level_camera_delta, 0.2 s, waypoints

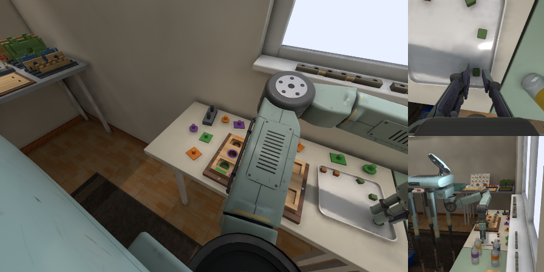R 499 471 143, 0 100 0, 95 0 -32, 25. Base. Camera 515, 0 73 68, 100 0 0

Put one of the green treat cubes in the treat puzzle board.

R501513501 B500500500
